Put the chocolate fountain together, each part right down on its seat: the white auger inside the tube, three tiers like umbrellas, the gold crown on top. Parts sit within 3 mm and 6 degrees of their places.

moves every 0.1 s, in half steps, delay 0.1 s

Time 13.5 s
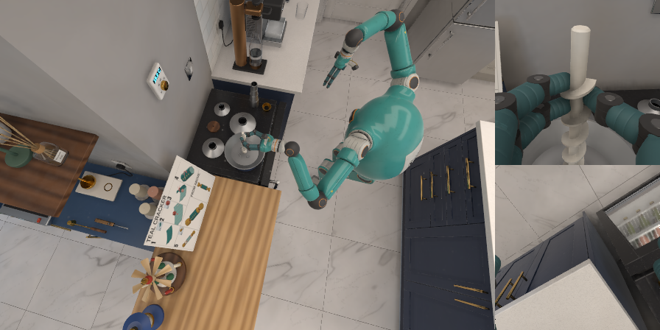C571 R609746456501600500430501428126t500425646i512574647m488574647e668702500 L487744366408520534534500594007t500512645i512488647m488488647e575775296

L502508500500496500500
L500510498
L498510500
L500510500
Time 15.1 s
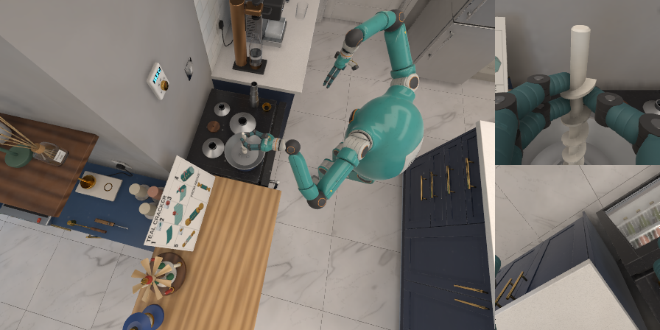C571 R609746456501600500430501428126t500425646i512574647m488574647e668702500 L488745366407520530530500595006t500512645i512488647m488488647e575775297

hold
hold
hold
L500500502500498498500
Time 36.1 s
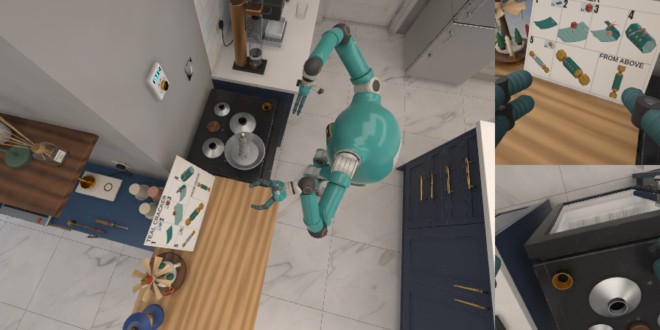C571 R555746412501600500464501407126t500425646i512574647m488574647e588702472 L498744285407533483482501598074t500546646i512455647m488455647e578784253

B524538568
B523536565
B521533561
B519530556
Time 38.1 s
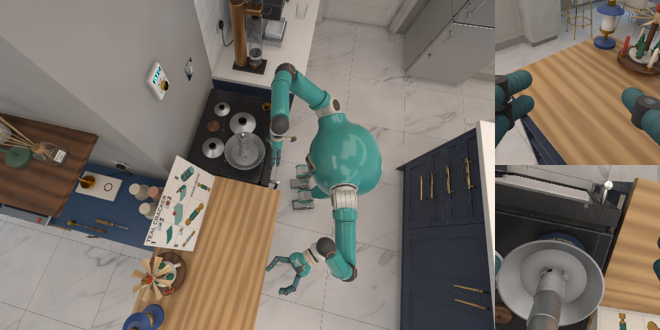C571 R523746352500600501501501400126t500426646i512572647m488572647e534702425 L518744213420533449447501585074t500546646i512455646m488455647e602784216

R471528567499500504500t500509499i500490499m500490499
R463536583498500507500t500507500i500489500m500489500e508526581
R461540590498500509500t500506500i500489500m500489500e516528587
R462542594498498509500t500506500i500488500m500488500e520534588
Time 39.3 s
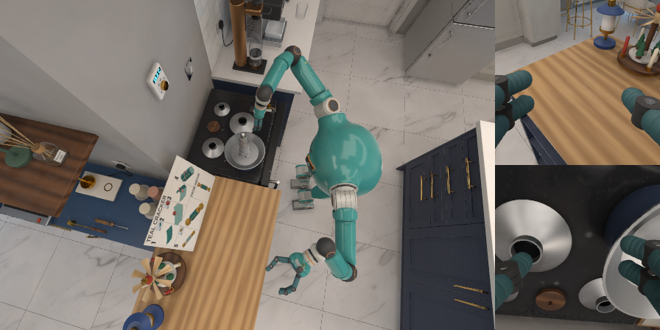C571 R500773408483598495503495400066t500455646i512539646m488539646e553725475 L518744213420533449447501585074t500546646i512455646m488455647e602784216

R465556581498500509500i500505500m500505500
R465558566500500506500
R467558548499500504500
R473546525
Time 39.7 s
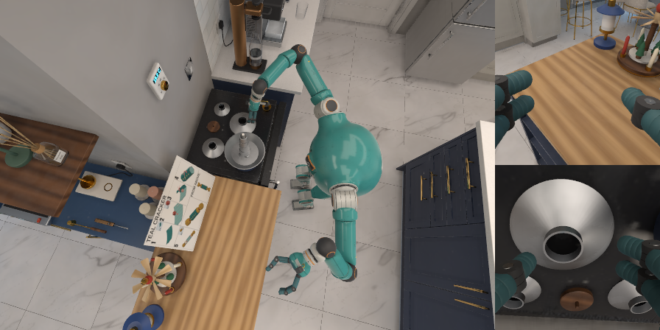C571 R493784423478597494504494400068t500456646i512541646m488541646e558730480 L518744213420533449447501585074t500546646i512455646m488455647e602784216

R482532509500500502500
R492516500
hold
hold
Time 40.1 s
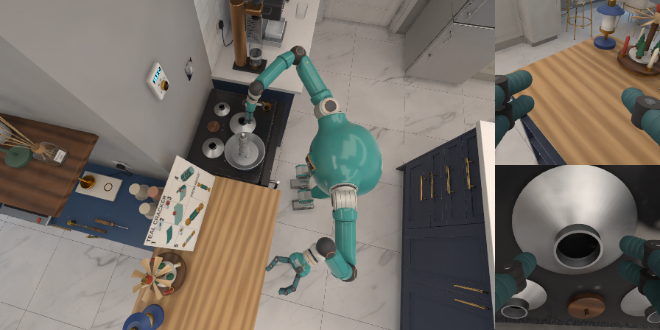C571 R489791426477597493505494400069t500456646i512542646m488542646e558733481 L518744213420533449447501585074t500546646i512455646m488455647e602784216

hold
R494506500e497494497
R485514500
R477522498
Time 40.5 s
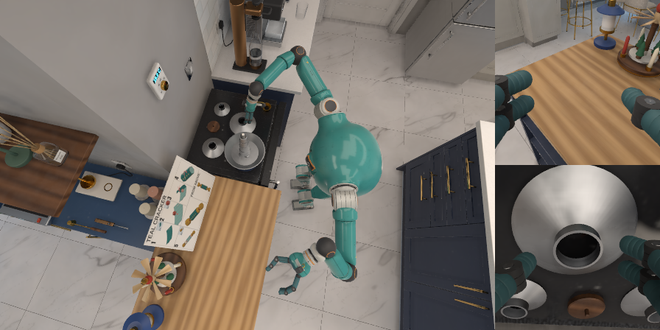C571 R489792426477597493504494400069t500456646i512542646m488542646e558732481 L518744213420533449447501585074t500546646i512455646m488455647e602784216

R474532496
R479536497500500502500
R485534500t500504499i500496500m500496500
R492528500i500495500m500495500
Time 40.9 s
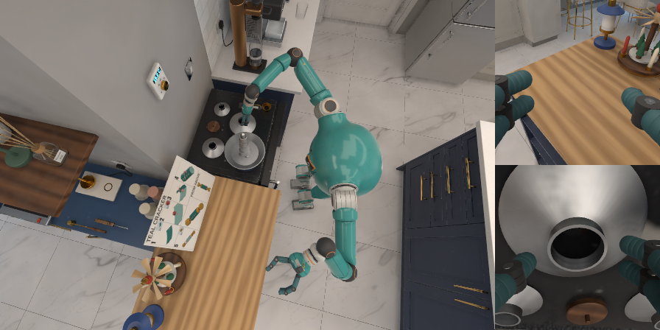C571 R484798425477597493505494400069t500456646i512542646m488542646e554734479 L518744213420533449447501585074t500546646i512455646m488455647e602784216

R496520499t500505499i500495500m500495500
R498512499t500505500i500495500m500495500
Rt500505500i500495500m500495500
Rt500505500i500495500m500495500
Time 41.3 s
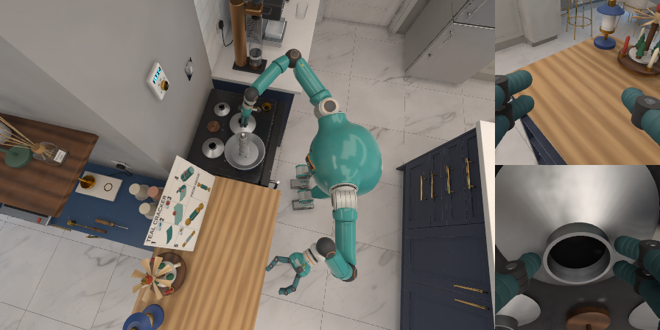C571 R483802425476597493504494400058t500462645i512537646m488537646e552735478 L518744213420533449447501585074t500546646i512455646m488455647e602784216

Rt500505500i500495500m500495500
Rt500500501i500500501m500500501
Rt500503500i500498500m500498500
Rt500507499i500495499m500495499
R500498500t500511498i500492498m500492498
R500488500t500510498
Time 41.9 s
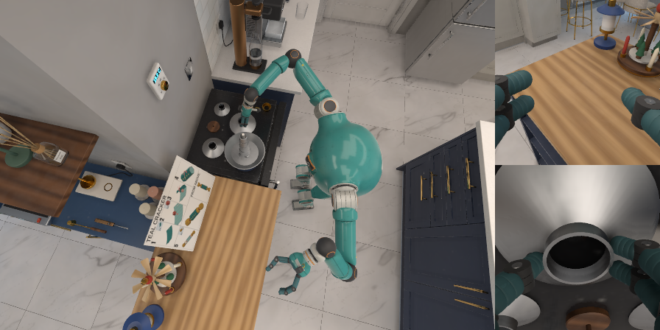C571 R483802425476597493504494400052t500465646i512534647m488534647e552735478 L518744213420533449447501585074t500546646i512455646m488455647e602784216

R500472500t500511498i500491499m500491499
R500448498500498500500i500492499m500492499
R500426492500494500500
R499408486500492500500e502472491
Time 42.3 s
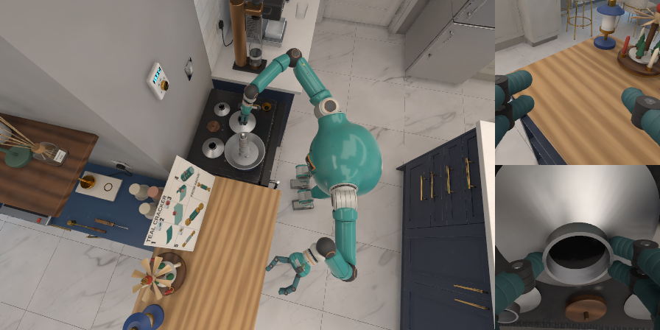C571 R483795425476597493506494400051t500465645i512533647m488533646e553734478 L518744213420533449447501585074t500546646i512455646m488455647e602784216

R499400480500490500500e497470486
R500396473500490500500e489470480
R500398469500490500500e486468477
R502398467500488500500e485466473
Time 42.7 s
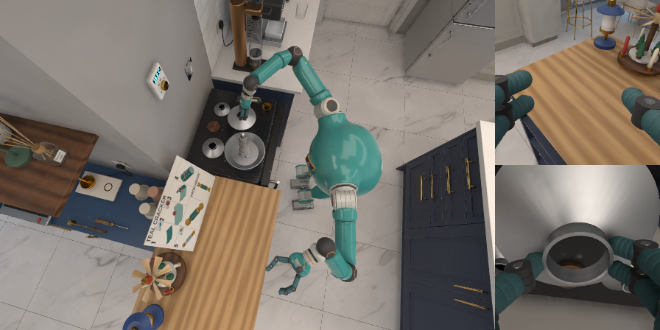C571 R482773420477597491513494401051t500465645i512533647m488533646e552728475 L518744213420533449447501585074t500546646i512455646m488455647e602784216

R505400464500486500500
R507402463500486500500
R507400461500488500500
R508404457500488500500
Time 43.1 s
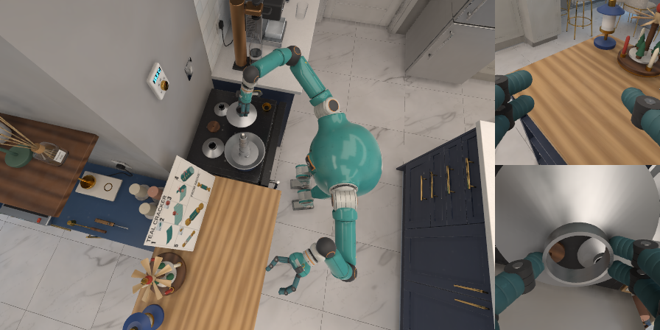C571 R483751412478597489523494403051t500465645i512533647m488533646e548721469 L518744213420533449447501585074t500546646i512455646m488455647e602784216

R509406452500486500500e481456449
R509408446500486500500e484454444
R510412442500488500500e483456438
R509418436500488500500e481458431
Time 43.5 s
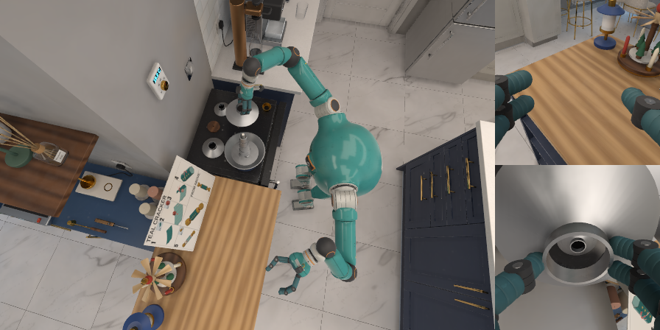C571 R485731402479597487532494405051t500465645i512533647m488533646e544712458 L518744213420533449447501585074t500546646i512455646m488455647e602784216

R509424430500488500500e484458426
R509436419500488502500e484462419
R507450412500490502500e487466417
R502474411500492500500e484478421
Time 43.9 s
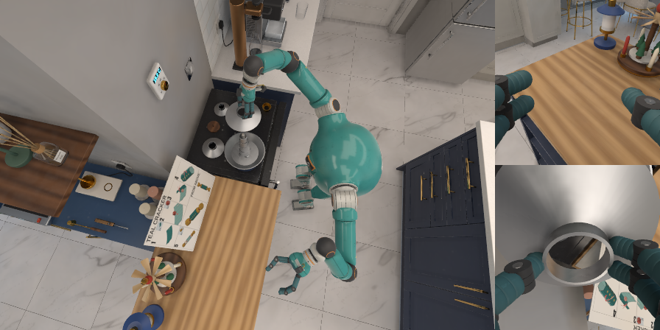C571 R487716385480597485540494409051t500465645i512533647m488533646e540703442 L518744213420533449447501585074t500546646i512455646m488455647e602784216

R500492416500492500500e487486433
R496516435500494500500
R497530453500496502500
R498532476
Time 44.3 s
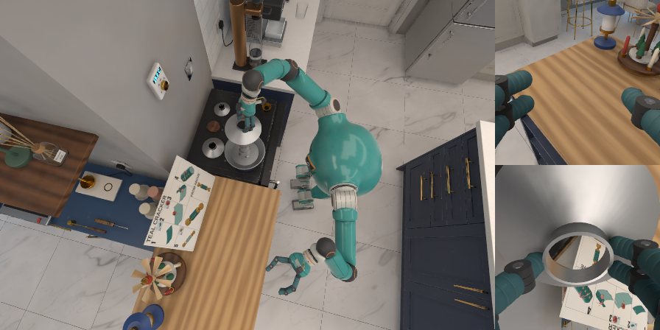C571 R487716369481597485545495411051t500465645i512533647m488533646e537700428 L518744213420533449447501585074t500546646i512455646m488455647e602784216

R500526492500498500500
R500514500
hold
hold
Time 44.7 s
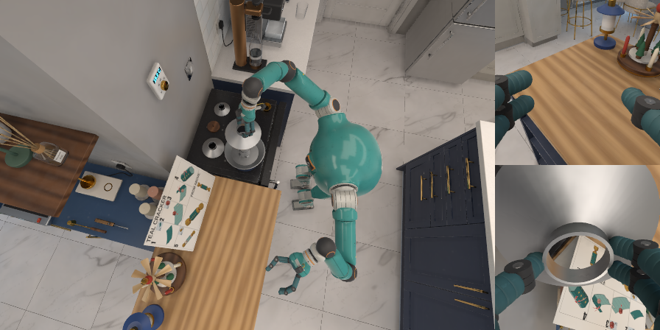C571 R487721367481597485546495411051t500465645i512533647m488533646e535703429 L518744213420533449447501585074t500546646i512455646m488455647e602784216

R500512500
R500526500
R498550500
R498568500501500498500e490524527
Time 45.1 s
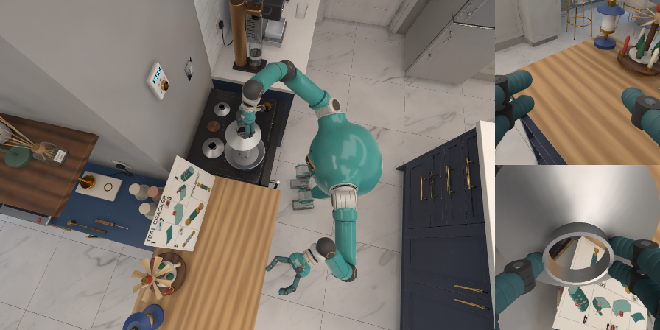C571 R487725367481597485546495411051t500465645i512533647m488533646e534704430 L518744213420533449447501585074t500546646i512455646m488455647e602784216

R498582500e489528530
R500584498e489530532
R500584500e489532530
R500576500e490532525
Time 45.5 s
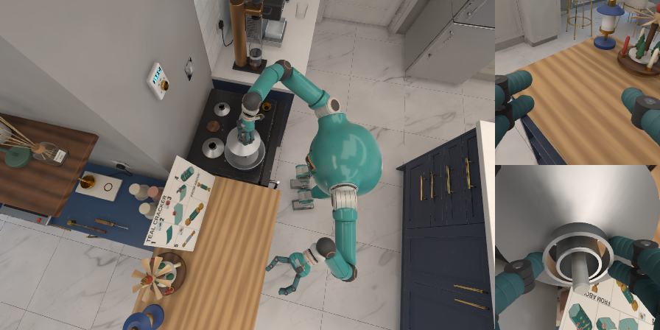C571 R486743367482597485546495411051t500465645i512533647m488533646e532710436 L518744213420533449447501585074t500546646i512455646m488455647e602784216

R500558500e494522518
R502534500e496512509
R502514500
hold
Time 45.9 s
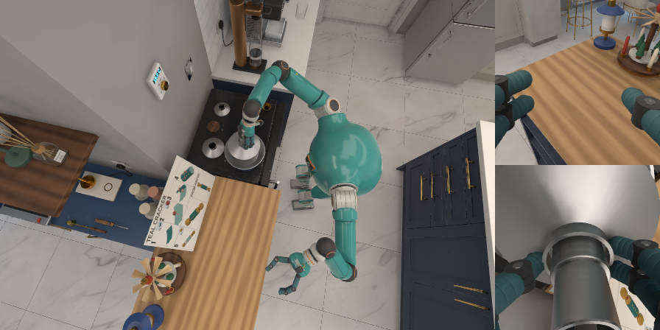C571 R487754367482597485546495411051t500465645i512533647m488533646e530715440 L518744213420533449447501585074t500546646i512455646m488455647e602784216

hold
R500500500
R500504500499500502500
R500506500497500505500
R500508502496500507500
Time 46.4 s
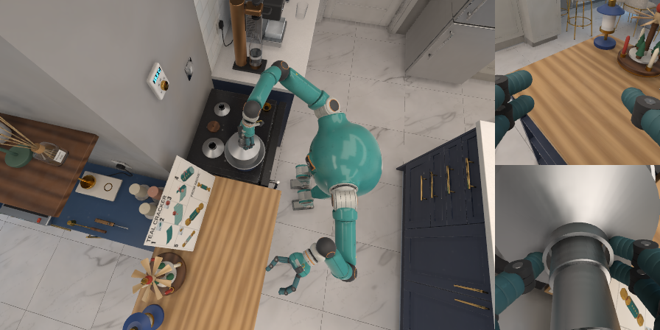C571 R487754367481597485546495411051t500465645i512533647m488533646e530715441 L518744213420533449447501585074t500546646i512455646m488455647e602784216

R502510501494500510500
R502510501494500510500
R502510501494500508500
R500510502492500508500
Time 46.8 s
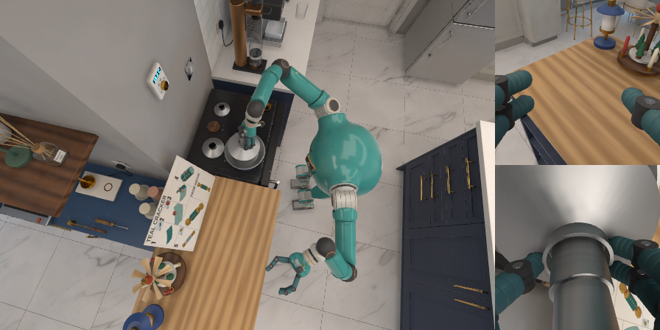C571 R487757367475595481547495412051t500465645i512533647m488533646e531717445 L518744213420533449447501585074t500546646i512455646m488455647e602784216

R502510501492500508500
R502510501494500508500
R502512500496500507500
R500512500494500508500
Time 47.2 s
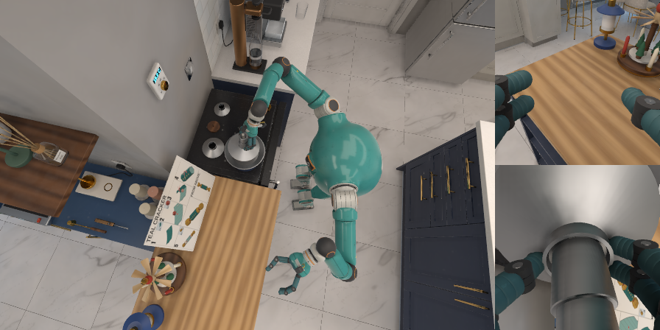C571 R487759367470592476547493412051t500465645i512533646m488533647e533718449 L518744213420533449447501585074t500546646i512455646m488455647e602784216

R500510502494500508500
R500510502494500508500
R502510501496500507500
R502512501496500507500
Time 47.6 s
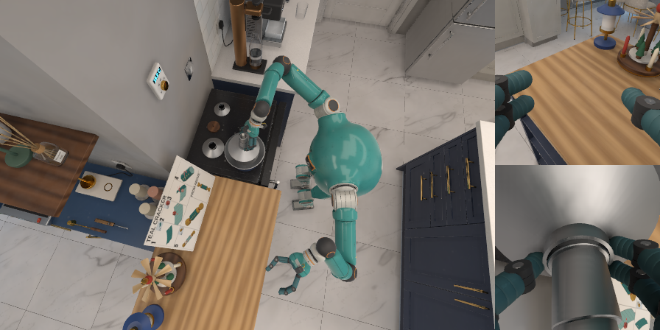C571 R487761367464589472547491412050t500466645i512533647m488533647e534720453 L518744213420533449447501585074t500546646i512455646m488455647e602784216

R500512500495500505500
R500510500497500505500
R500510500497500505500i500491499m500496500
R500512500
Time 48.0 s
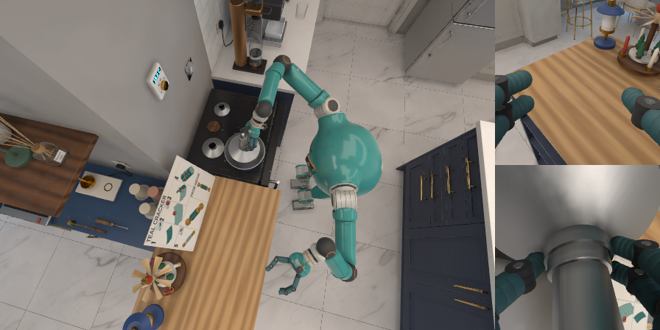C571 R487763367460587470548491413049t500466645i512534647m488531646e535722455 L518744213420533449447501585074t500546646i512455646m488455647e602784216

R500512500499500502500
R502512500497500503500
R502512500
R500512500499500502500
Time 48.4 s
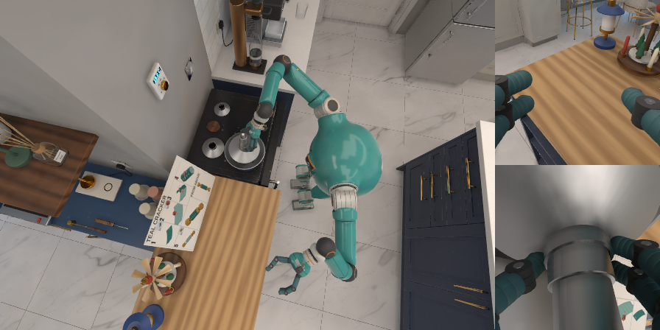C571 R487766367458585468548491413049t500466645i512534647m488531647e535723457 L518744213420533449447501585074t500546646i512455646m488455647e602784216

R500512500499500502500e505496503
R500510500499500502500e505496505
R500508500499500502500e501504504
hold
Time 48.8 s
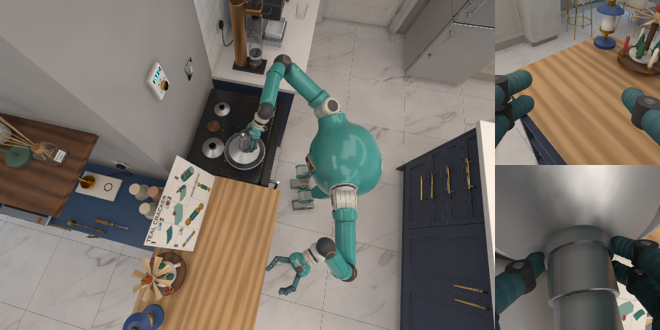C571 R487768367457584467548490413049t500466645i512534647m488531647e536723458 L518744213420533449447501585074t500546646i512455646m488455647e602784216

R500504500
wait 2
Rt500505499i500495499m500498499
R500500500t500499500i500499500m500499500
Rt500498500i500502500m500502500
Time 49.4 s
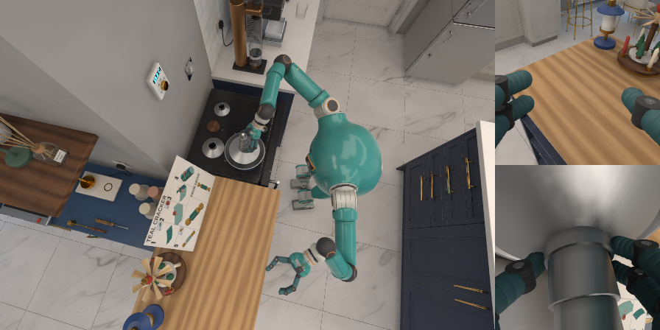C571 R487769367457584467548490413049t500466645i512534647m488531647e536724458 L518744213420533449447501585074t500546646i512455646m488455647e602784216

R500498500t500497500i500503500m500503500
R505492503t500497500i500504500m500504500
R510482508t500493500i500508500m500509500
R517470512t500492500m500510500
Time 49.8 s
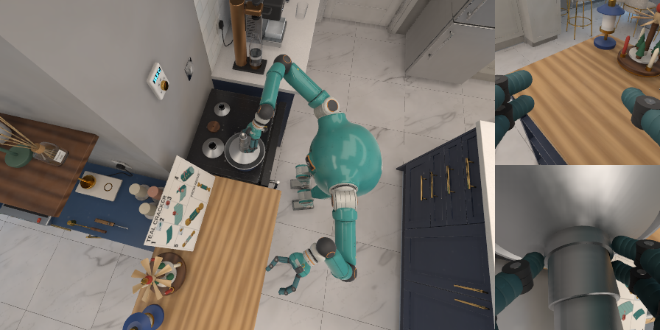C571 R488768367457584467548490413055t500463645i512537647m488534647e536724458 L518744213420533449447501585074t500546646i512455646m488455647e602784216

R523462519m500508500
R530464530501500498500
R535474541503502495500
R527484551503502495500
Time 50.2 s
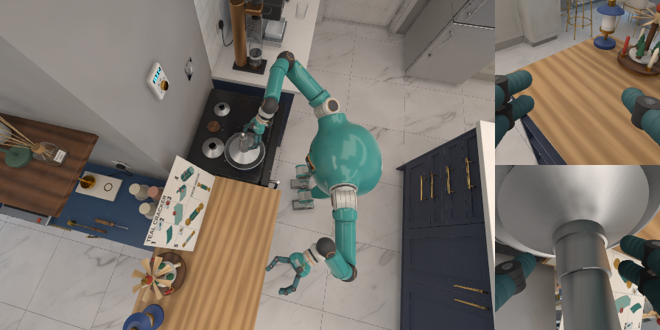C571 R493761372457584467548491413070t500456645i512543647m488543647e541721462 L518744213420533449447501585074t500546646i512455646m488455647e602784216

R512494557503502495500t500504500i500496500m500496500
R488502559504502493500t500503500i500498500m500498500e528506530
R465508556504502493500t500507500i500495500m500495500
R439512552504502491500t500501500i500499500m500499500
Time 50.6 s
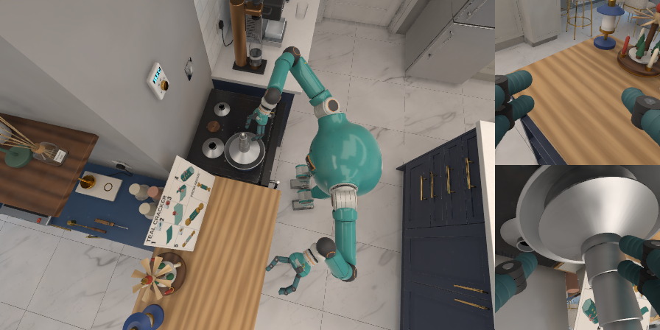C571 R495759384460586470546491412067t500458645i512541647m488542647e548722469 L518744213420533449447501585074t500546646i512455646m488455647e602784216

R419520549506502490500t500505500i500496500m500496500
R410524537508504490500t500499500i500499500m500499500
R405528526508504490500e455508462
R404532514508504490500
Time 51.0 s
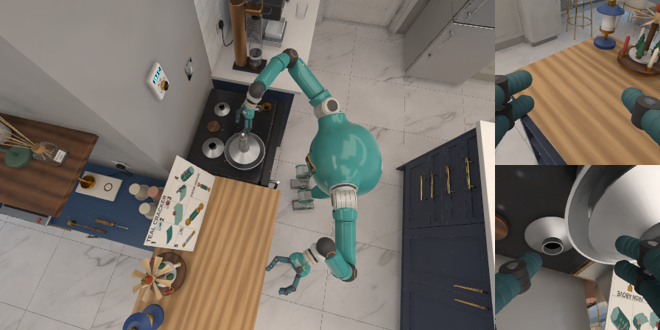C571 R480763394466590474544491411060t500461646i512539647m488539647e544725468 L518744213420533449447501585074t500546646i512455646m488455647e602784216

R404536505508504490500t500499500
R409544498508504490500
R411550489508504492500
R420558479506504492500
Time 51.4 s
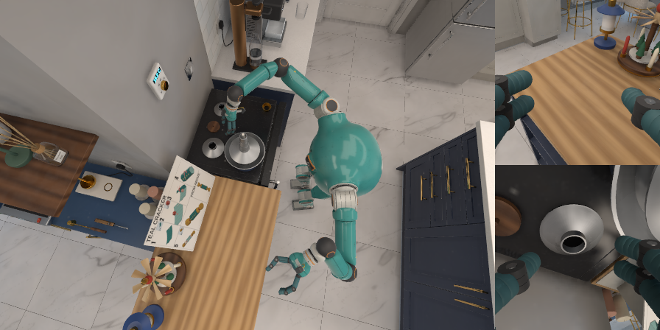C571 R459771396473594479541492409062t500460645i512539647m488539647e532729455 L518744213420533449447501585074t500546646i512455646m488455647e602784216

R433564469504502493500e451528419
R449568467505502495500e464528431
R466562469505502497500
R479548481
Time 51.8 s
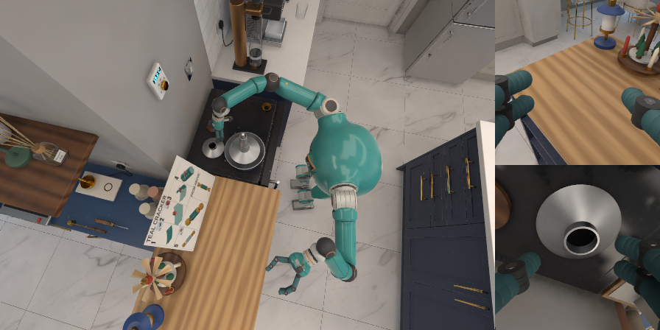C571 R445785390479596484539493408062t500460645i512539647m488539647e521735439 L518744213420533449447501585074t500546646i512455646m488455647e601784216

R487528491500502500500
R495512497
R500504498
hold
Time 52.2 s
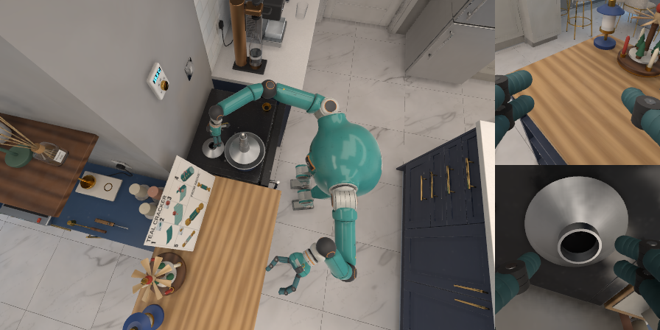C571 R442792387480597485538493408062t500460645i512539647m488539647e518739434 L518744213420533449447501585074t500546646i512455646m488455647e601784216

hold
R495506497
R490514494
R485526489
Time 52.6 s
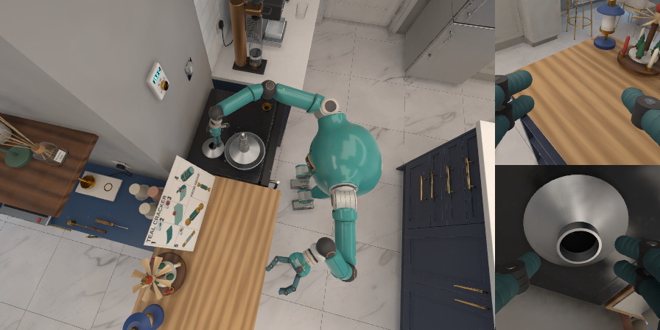C571 R441793387480597485538493408062t500460645i512539647m488539647e518740433 L518744213420533449447501585074t500546646i512455646m488455647e601784216

R483532488
R485534489
R488534495t500504500i500496500m500496500
R493528498t500505500i500495500m500495500
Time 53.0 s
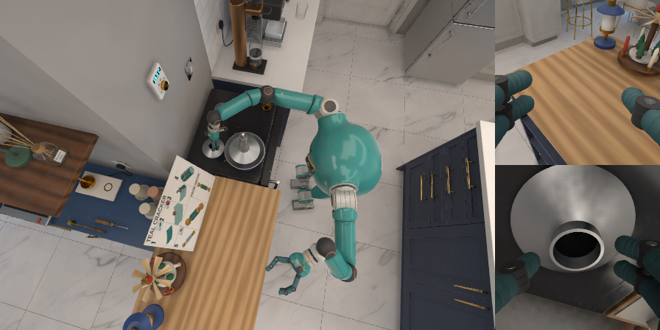C571 R438800385480597485538493408062t500460645i512539647m488539647e516744429 L518744213420533449447501585074t500546646i512455646m488455647e601784216

R498520499t500505500m500495500
R500510498502500500500t500505500i500495500m500495500
Rt500505500i500495500m500495500
R500500500t500505500i500494500m500495500
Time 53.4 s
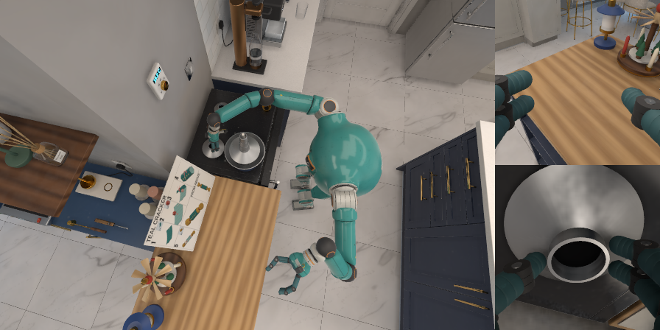C571 R437804384480597486538494408050t500466646i512533647m488533647e516746427 L518744213420533449447501585074t500546646i512455646m488455647e601784216

Rt500505500i500494500m500495500
Rt500501500i500499500m500494500
Rt500504499i500497499m500497499
Rt500508498i500494498m500495498
R500498500t500512497i500492498m500493498
R500488500
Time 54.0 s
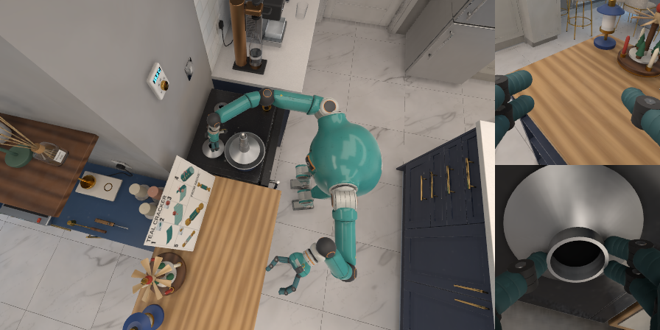C571 R437804384480597486538494408044t500468646i512530647m488530647e516746427 L518744213420533449447501585074t500546646i512455646m488455647e601784216

R500474500
R502450501
R505428503e508462498
R511408503e510448498
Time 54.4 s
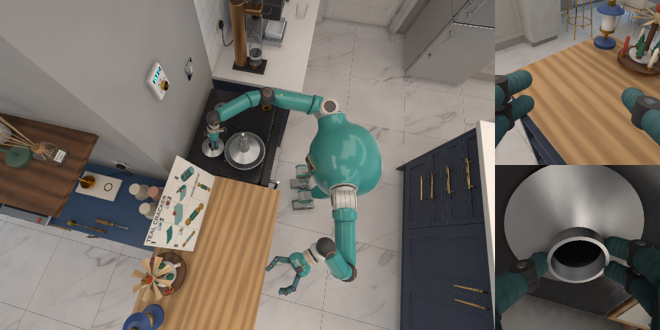C571 R438796385480597486538494408043t500469645i512530647m488530646e516742427 L518744213420533449447501585074t500546646i512455646m488455647e601784216

R516400504e515448500
R520400505e515450502
R522400505e516450498
R526398504
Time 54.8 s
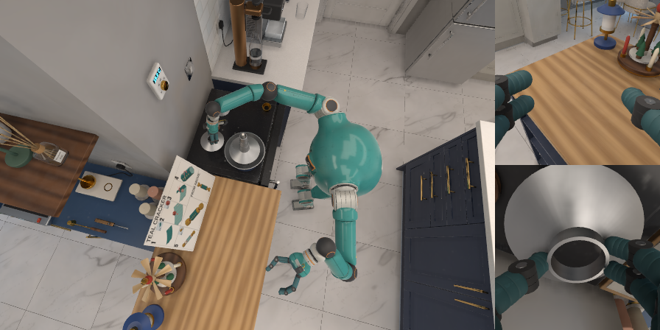C571 R440778386480597486538494408043t500469645i512530647m488530646e518733427 L518745213420533449447501585074t500546646i512455646m488455647e602784216

R530398503
R533404500
R536402497
R539404492
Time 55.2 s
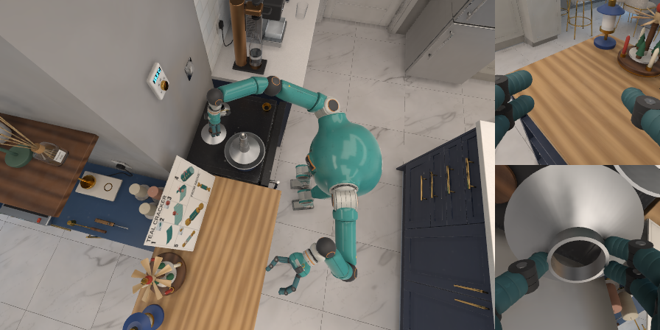C571 R446756386480597486538494408043t500469645i512530647m488530646e522723426 L518744213420533449447501585074t500546646i512455646m488455647e602784216

R543406489e525450484
R548410484e527450485
R555414480e528456489
R562420474e527458491
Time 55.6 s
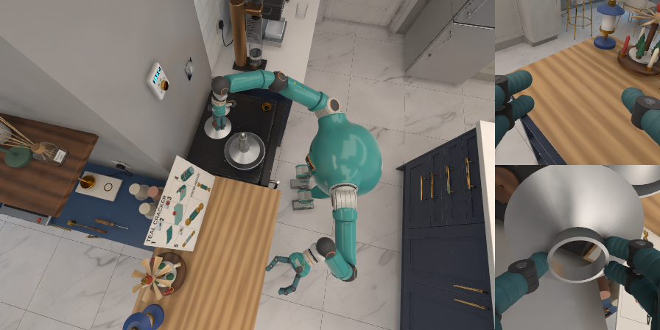C571 R456736384480597486538495408043t500469645i512530647m488530646e527712423 L518744213420533449447501585074t500546646i512455646m488455647e602784216

R565428469e527464491
R571434462e528462497
R576452456e526470506
R576470456e522478515
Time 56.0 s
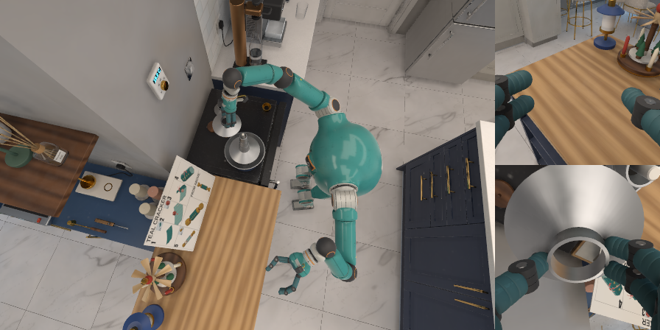C571 R470720377480597486538495408043t500469645i512530647m488530646e533704422 L518744213420533449447501585074t500546646i512455646m488455647e602784216

R570492458e515488519
R553510466e509496520
R535524475
R517528487
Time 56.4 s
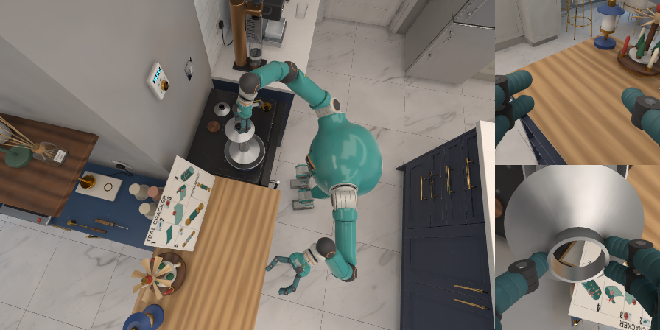C571 R484717369480597487538495408043t500469645i512530647m488530646e536700426 L518744213420533449447501585074t500546646i512455646m488455647e602784216

R507526494
hold
R500504500
hold
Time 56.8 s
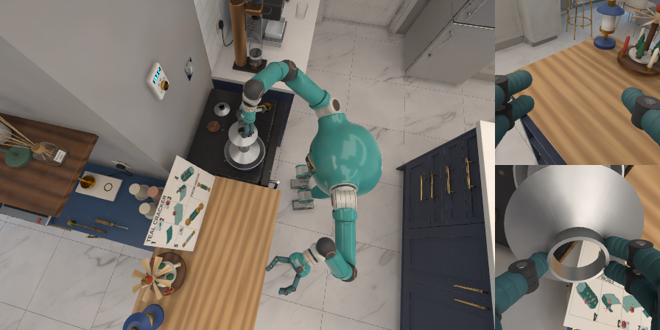C571 R487722367480597486538495408043t500469645i512530647m488530646e535702429 L518744213420533449447501585074t500546646i512455646m488455647e602784216

hold
R498510500
R498524500
R498542500500500498500
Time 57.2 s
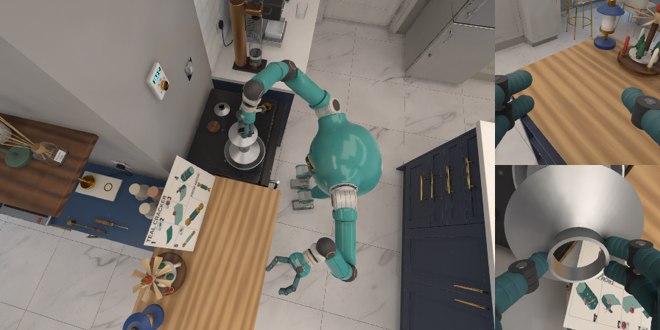C571 R487724367480597486538495408043t500469645i512530647m488530646e535702429 L518744213420533449447501585074t500546646i512455646m488455647e602784216

R498558500
R498568500e490522527
R500566500
R502552500
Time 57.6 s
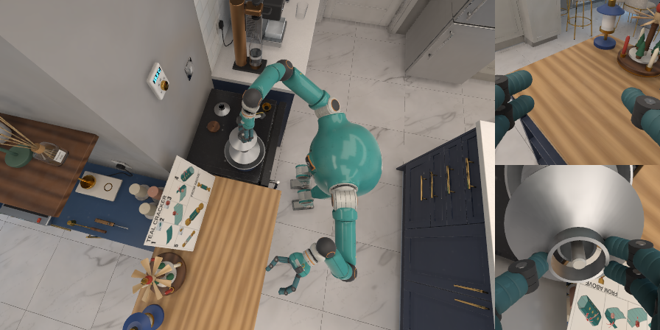C571 R486736367481597486538494408043t500469645i512530647m488530646e533707434 L518744213420533449447501585074t500546646i512455646m488455647e602784216

R502534500
R500514500
R500502500502500500500
hold
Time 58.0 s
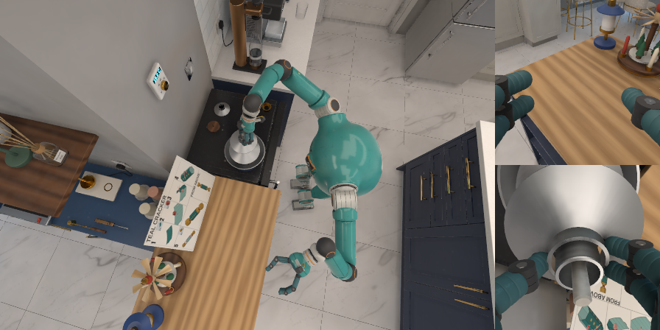C571 R487743367481597486538494408043t500469645i512530647m488530646e532710437 L518744213420533449447501585074t500546646i512455646m488455647e602784216

hold
hold
R500504502
R500508502
R500512500
